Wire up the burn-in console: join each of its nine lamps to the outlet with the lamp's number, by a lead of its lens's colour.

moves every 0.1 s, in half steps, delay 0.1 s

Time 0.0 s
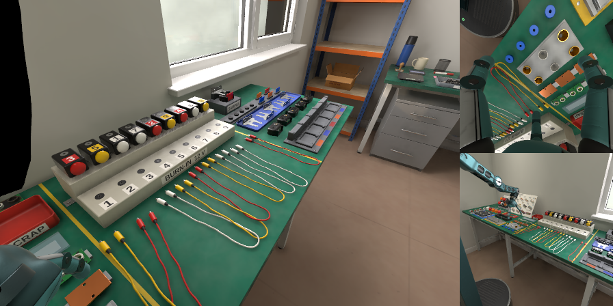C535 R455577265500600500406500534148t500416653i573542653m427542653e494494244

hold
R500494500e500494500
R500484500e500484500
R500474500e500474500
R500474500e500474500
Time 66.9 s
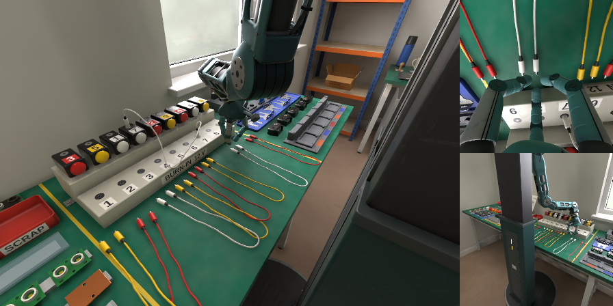C535 R504600410496600503404497472018t500482653i515509652m485509652e515526345

hold
hold
hold
R510512490508500510500
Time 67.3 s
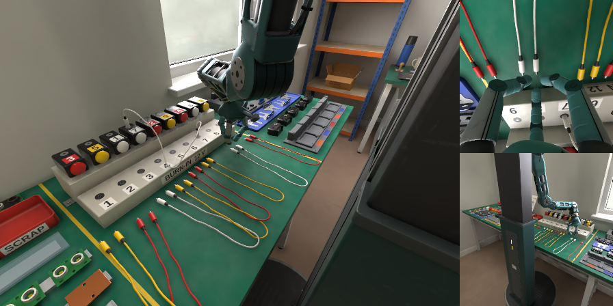C535 R504600410496600504404497472018t500482653i515509652m485509652e515526344

R522522480517498517500
R530528471522498522500
R527526474522498522500
R515522482514500515500
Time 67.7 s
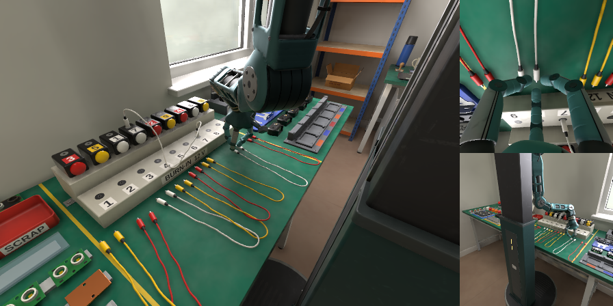C535 R509605406482597516406488470018t500482653i515509652m485509652e521527331

R505518495
R495514505
R495510507
R493508505
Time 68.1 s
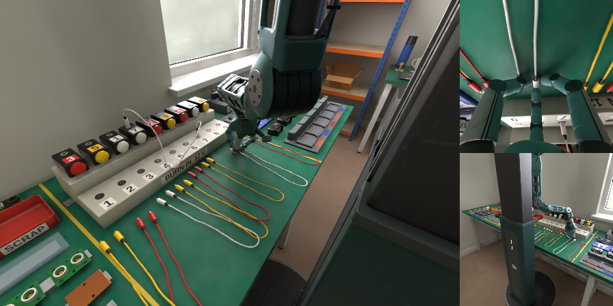C535 R509607406480596519406486470018t500482653i515509652m485508652e522527330

R495506503t500504500i498499500m499501501
R495504503500500500500t500506500i496498501
R495502503502500502500i496498500
R493502503503500505500t500501500i496497500
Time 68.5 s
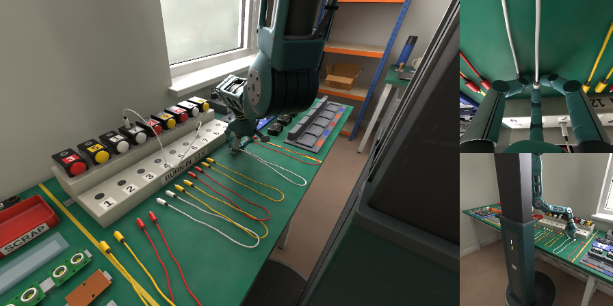C535 R508608407479596519406486469015t500486653i513508653m484509652e521527331

R495502503505500507500t500504498i496498497m505497498
R495500503505500505500i496498497
R498498502502500500500
R498496502492498490500m503498499
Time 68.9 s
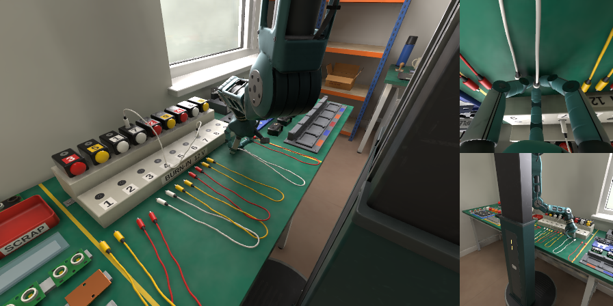C535 R507608407477595522406484469012t500487653i512507652m486508652e522527330

R497492504483498483500m501499499
R495490507480500478500
R495490507480502478500
R495492505478500478500
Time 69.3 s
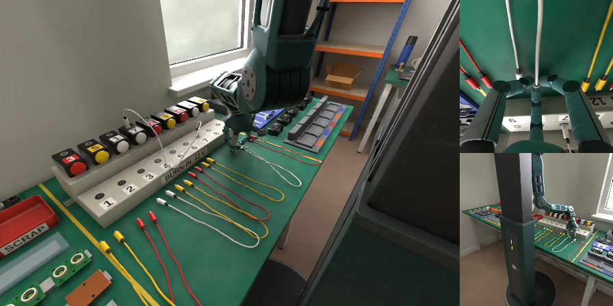C535 R507606408490599510405493471012t500487653i512507652m486508651e518527339

R495492503480500478500
R495494503486500485500
hold
hold
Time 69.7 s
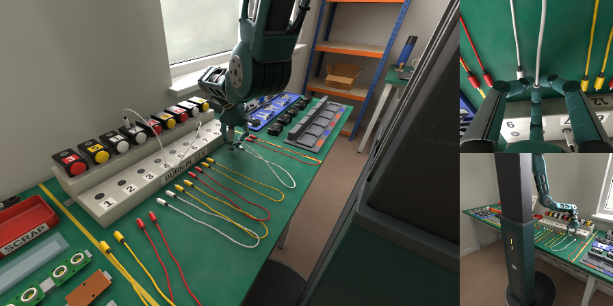C535 R506605408500600500404500471012t500487653i512507652m486508651e514525346

hold
hold
hold
R499460496498492498500
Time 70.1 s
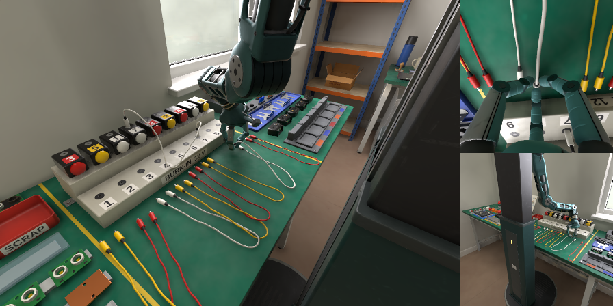C535 R506605408500600500404500471012t500487653i512507652m486508651e515525346

R495420493497484493500
R492398490497480493500
R486402485498478491500t500504498
R467414480498478491500i496497498m502499499
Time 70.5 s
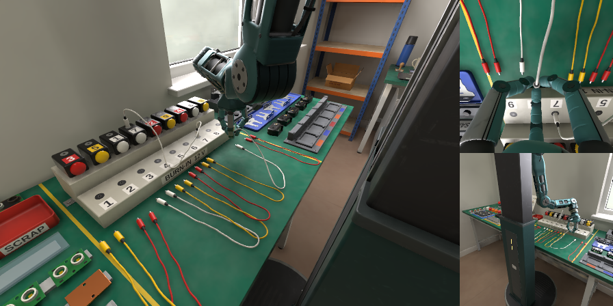C535 R505587406505600499409504459012t500487653i512507652m486508651e516526341

R443428477496478491500i496497498
R423442476493478493500t500504498i496497498
R413458476493478493500i496497498
R408480483495480493500
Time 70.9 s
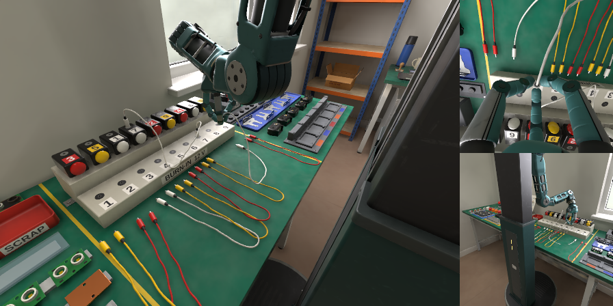C535 R491575401511599497417507445011t500488652i512507652m487508651e511526342

R404502491495480493500i497497498m502499500
R409526500495480495500t500503499i497498499m501499500
R420548504495482495500
R444572508495486495500t500503498i497497498
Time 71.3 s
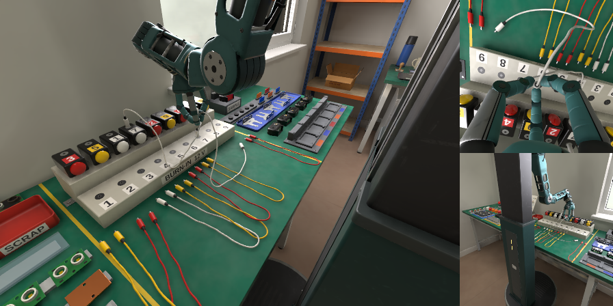C535 R473579400517599496426510434012t500487652i512507652m487508652e500522348

R468582508496488497500t500504498i496497498m502499499
R487566506i496497498
R498540502i496497498
Ri496497498
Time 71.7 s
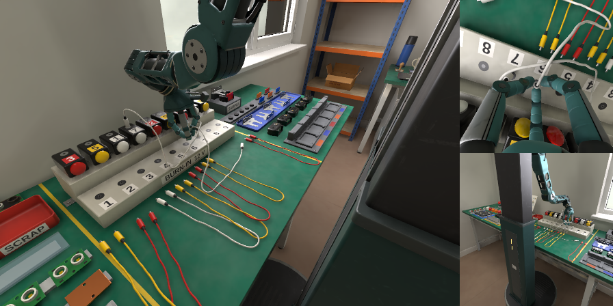C535 R469592402519598495430510430011t500488652i512507652m487508651e495520352

R502506498t500503499i497498499m501500500
Ri497498499
R500500500i497497498
Rt500503498i497497498
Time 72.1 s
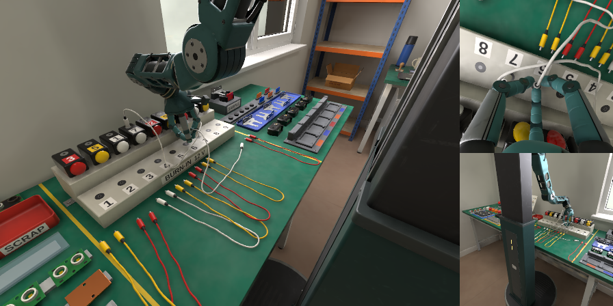C535 R469593401518598495429509430012t500488652i512507652m486508652e495520352

hold
hold
R502498500
hold
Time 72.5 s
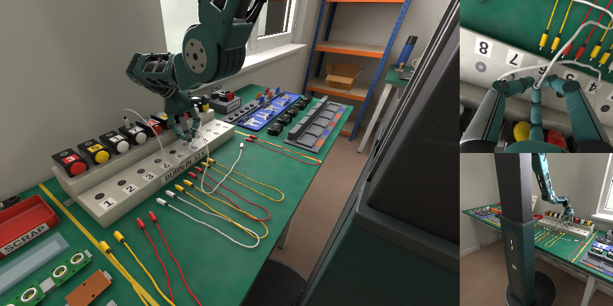C535 R469593402518598495429509430011t500488652i512507652m486508652e495520352

hold
R500500500
hold
R498502500501500504500
R498506502504500513500
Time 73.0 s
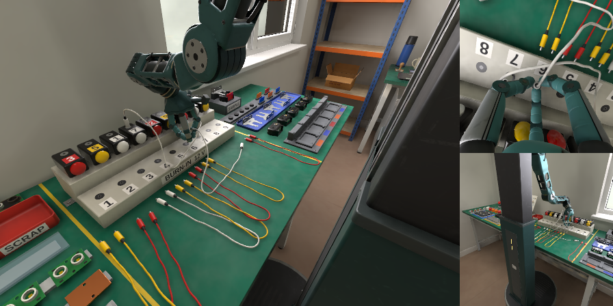C535 R469593402518598495429509430011t500488652i512507652m486508652e495520351

R500510502503500515500
R500510502
R496506501501500504500m502499499
R491502502
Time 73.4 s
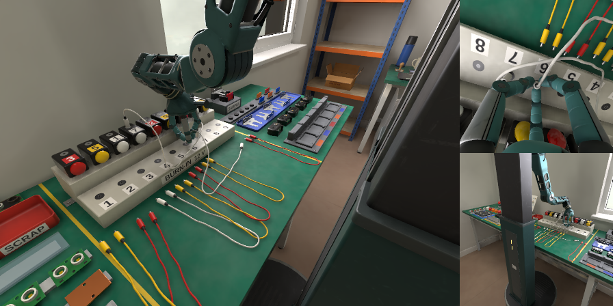C535 R469594402511599497429505430011t500488652i512507652m486508652e498521350

R487502502501500504500
R489500502501500506500
R491500502502500511500
R495500503503500515500
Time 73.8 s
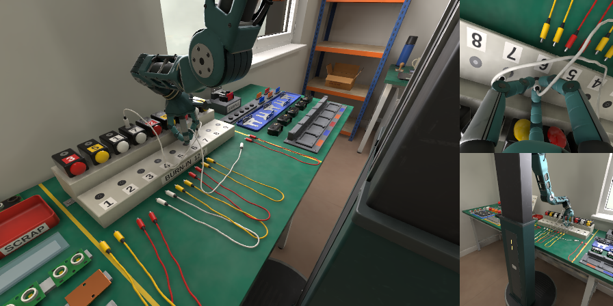C535 R466595403507600498429503430010t500489651i512507652m487508651e499521349

R496500501504500513500
hold
hold
hold
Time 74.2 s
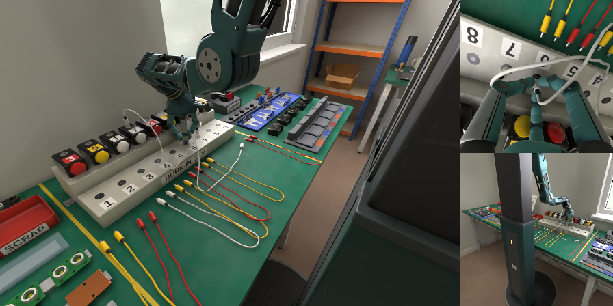C535 R466595403500600500429500430010t500489651i511507652m487508651e501522348

hold
hold
Rt500503499i496497498m503498498
R502500500t500508496i489494494m510494494
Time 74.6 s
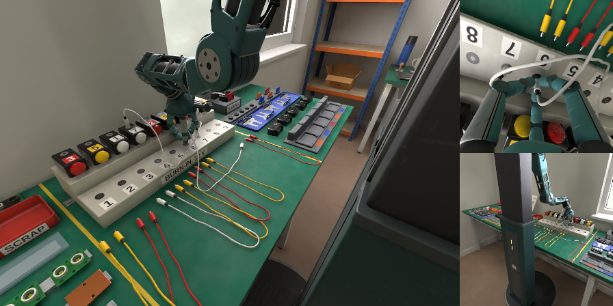C535 R465595403500600500429500430010t500489651i511507652m487508651e501522348

Rt500513493i483490489m516491490
R502502500t500514492i482490488m517490489
R500504500t500513493
R500508500
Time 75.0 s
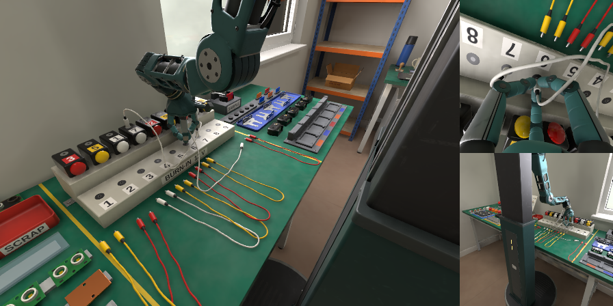C535 R466595403500600500429500430006t500491650i510506651m488507650e501522348

R500512500
R500518500t500514492i481489487m518490488
R500522500t500516491i479488485m521488486
R500526500t500518489i477486483m523487484
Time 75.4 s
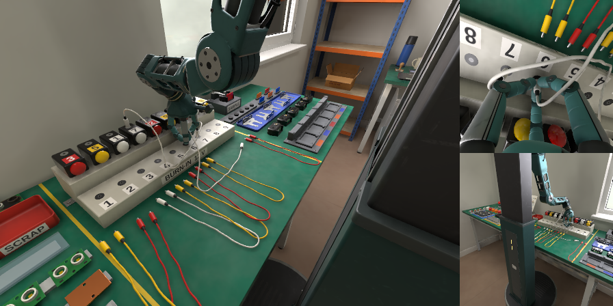C535 R466596403500600500429500430006t500491650i510506650m488507650e501522348

Rt500519489i475486482m524486483
hold
hold
R498506500
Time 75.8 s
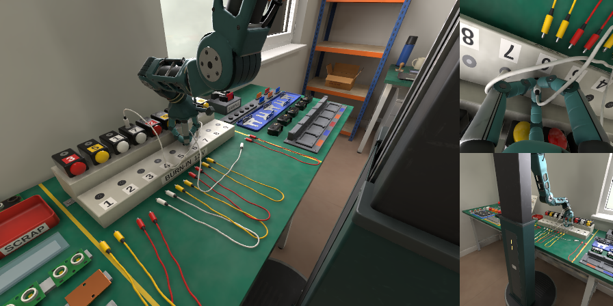C535 R466597403499600501429500430005t500491650i510506650m489506650e501522348

R498496500
R498496500
R498496500
hold
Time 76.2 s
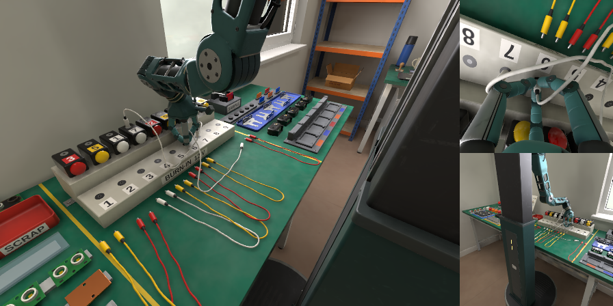C535 R466597403500600500429500430006t500491651i510506651m489507650e501523348

hold
Rt500517489i477487483m522487484
R500498500t500507495i488493492m513493493
Rt500491501i504503500m497502501
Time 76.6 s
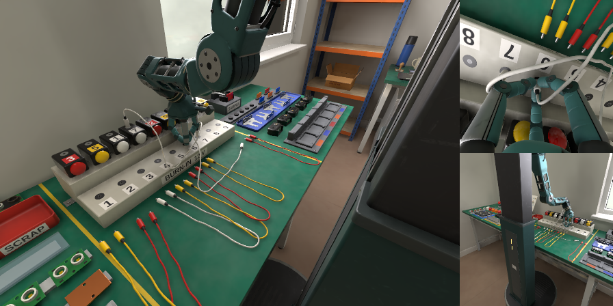C535 R466597403500600500429500430006t500491651i510506651m488507650e501522348

Rt500486502i510506502m492505502
R500500500t500486502i511506502m490506502
Rt500489501m490506502
Ri503502500m490506502
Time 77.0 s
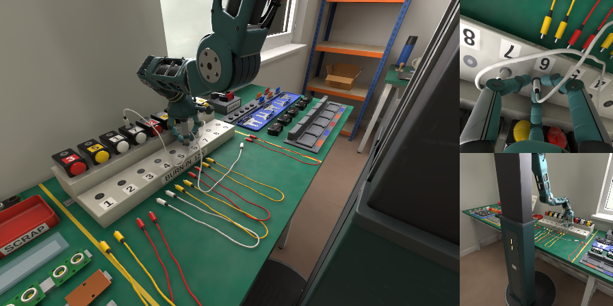C535 R466597402500600500429500430025t500477652i519511653m485509651e501523348

R495494503m490506502
R495458503i499500500
R500420502t500501500i498499500m497502502
R524414492500508500500t500505500i496498500m502499501
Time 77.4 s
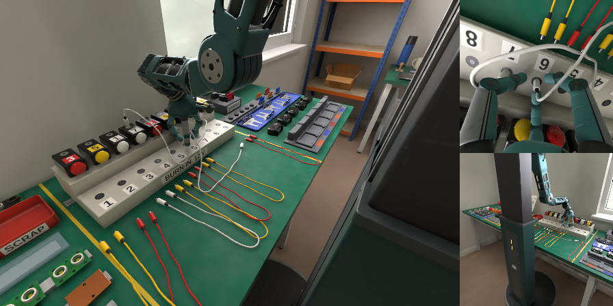C535 R466591403500600500429500430035t500473652i521512653m478513652e503523347

R557432480500516502500i496497500
R587462471500524502500t500505500m506497499
R598492467502528502500t500505500i498499500
R586532465502530502500t500502500i497498499m503498499
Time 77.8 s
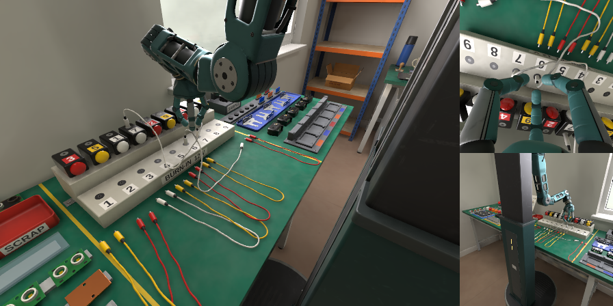C535 R478579399498600501421499439024t500478652i516509653m482510653e513526339

R561562468502530502500t500509496i487493494m512493494
R515580486502528502500t500502499i497498499m503498499
R477578504502522502500t500508497i491495496m509495496
R470550509500512500500t500497502i507504503m494503503
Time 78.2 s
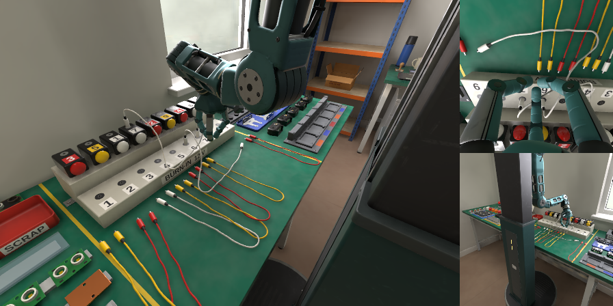C535 R487592394496600503410498456009t500484651i509505650m490506650e515527337

R485520503t500497502
Ri507504503
hold
hold
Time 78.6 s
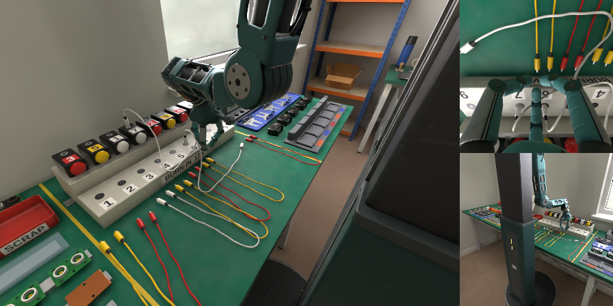C535 R484596395496600503409498459018t500483652i515508652m485509652e514526338

hold
hold
R484464511
R472426521500498502500
